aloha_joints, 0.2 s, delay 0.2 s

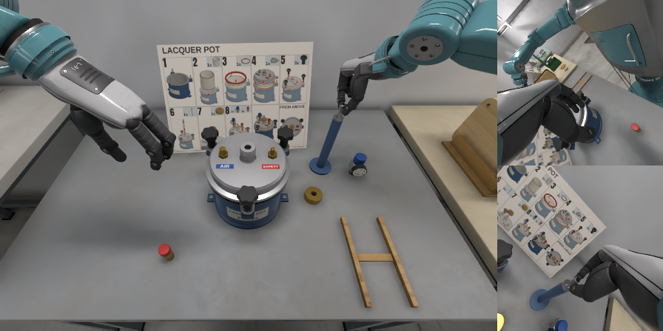R joints 116 48 -102 99 72 -60 48, 609 -217 972, 0 0 -100, 99 17 0, 0, tips 15 35 124, 16 55 125, 6 44 71. L joints 115 58 -87 116 128 -72 -43, 400 162 1034, 0 0 -100, 18 98 0, 43, tips 16 -18 124, 22 -76 125, 4 -76 125. Torso joints 231. Base. Head 0 50. Camera 177 0 1280, 64 0 -77, 0 -100 0
[2.005, 1.015, -1.515, 2.018, 2.228, -1.258, -0.754, 0.45, 0.016, -0.018, 0.124, 0.022, -0.076, 0.125, 0.004, -0.076, 0.125, 2.016, 0.832, -1.788, 1.728, 1.264, -1.045, 0.846, 0.00, 0.015, 0.035, 0.124, 0.016, 0.055, 0.125, 0.006, 0.044, 0.071, 0.231, 0.000, 0.000, 0.000, -0.002, 0.874]

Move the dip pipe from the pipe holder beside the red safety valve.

[2.005, 1.016, -1.515, 2.019, 2.228, -1.258, -0.754, 0.45, 0.015, -0.018, 0.124, 0.022, -0.076, 0.125, 0.004, -0.076, 0.125, 2.083, 0.820, -1.732, 1.693, 1.355, -1.131, 0.784, 0.01, 0.017, 0.047, 0.119, 0.018, 0.043, 0.121, 0.006, 0.044, 0.067, 0.231, 0.000, 0.000, 0.000, -0.001, 0.874]
